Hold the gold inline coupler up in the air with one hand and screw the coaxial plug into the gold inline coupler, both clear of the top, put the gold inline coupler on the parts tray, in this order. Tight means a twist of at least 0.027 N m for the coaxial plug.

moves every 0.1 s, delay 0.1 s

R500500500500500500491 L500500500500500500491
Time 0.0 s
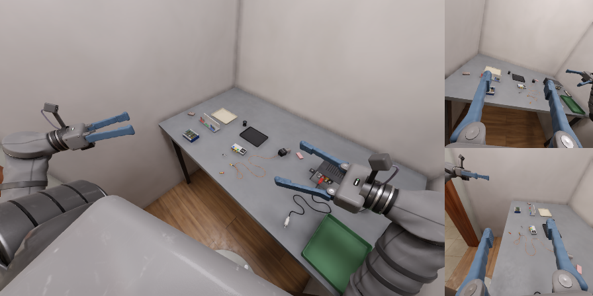C548 R547587316433529568564477573124e581639229 L418583355583507556556479420124e383616246

R496504504498500498500 L504502502498500500500
R489510511496500495475 L509505505495500499475
R479518520492500490500e529487516 L516510509491499498500
R471526528488500485482e548474528 L522514511487499497479
R467533535484500480500e561459545 L527517512483498496500
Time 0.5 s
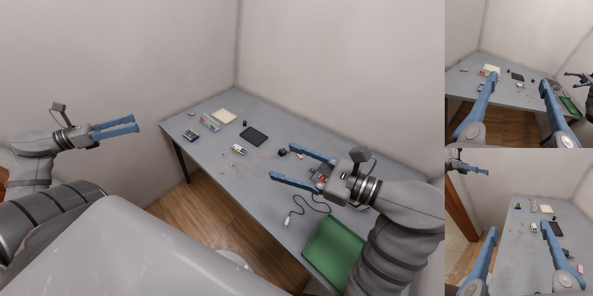C548 R540592322436541565562476575083e589635235 L423586358583510555556470423083e382616248

R465538539482500478483e557445563 L529518512480498496483
R467540539480501476500e546434574 L529518511479498496500
R469541538479501476483e530427579 L529518509478497496484
R472541537479501476500e513423578 L529518507477496496500
R474541536479501477487e497423575 L528518505476496497487
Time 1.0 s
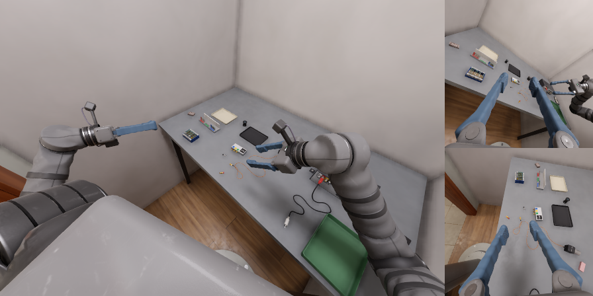C548 R524611340460580545553480582045e606608265 L437594363582524553555441441046e379614252

R475541535479501478500e482426569 L528518504475496497500
R477541534479501480500e468430562 L529518503475495497500
R478543533479501481500e456436555 L531519502473493497500
R480545531479501482500e444443548 L532521500471492498500
R483547528481500484500e436459538 L533522499469491499500
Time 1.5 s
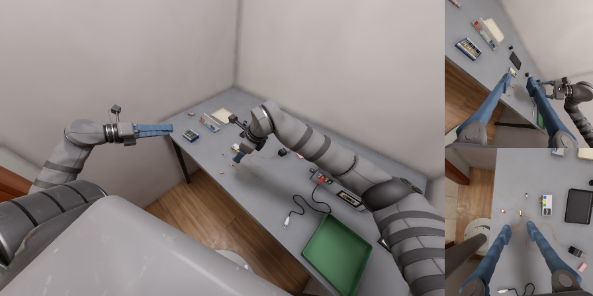C548 R514631354488598516550492586038e591579292 L450603364579541547556421475038e374609259

R487547524482500487500 L534522497467490499500
R491543517486500491500 L531520496469489500500
R494537510491500494500 L525518496474489501500
R497526504 L517512496482492501500
R498515501 L510507498490496501500
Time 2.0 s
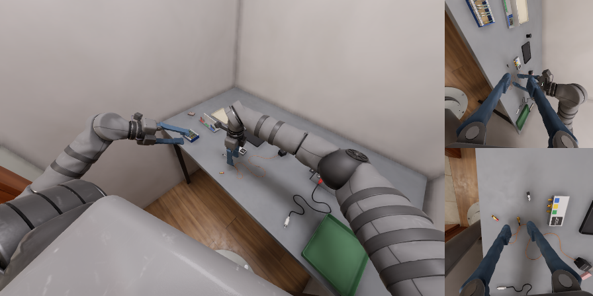C548 R511647360500600499549501587038e568574300 L462611362572557538557419514038e370602272

hold
hold
hold
hold
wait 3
R499510501500501500484
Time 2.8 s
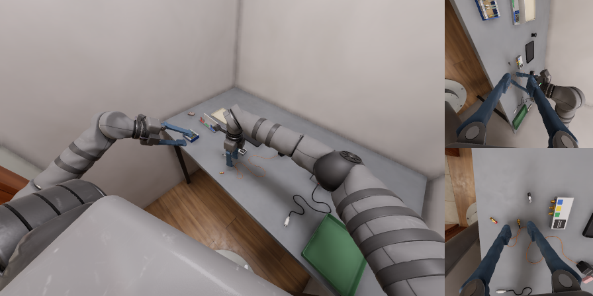C548 R511647360500600500549500587038e568575299 L462611363572558537557419516038e370601274

R498520502
R497524502
R498520501
R499512500
R500507500
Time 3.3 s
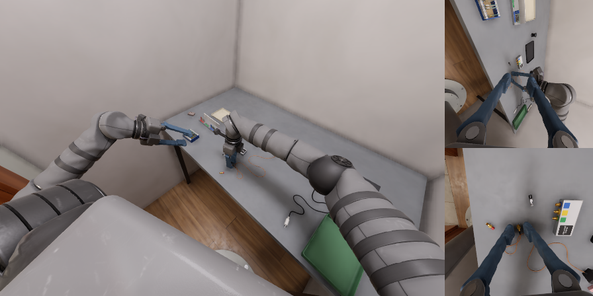C548 R510655361500600500550500587022e565579299 L462611362572558537557419516038e370601274

R501504500
R502502499
hold
R503502498
R503503498
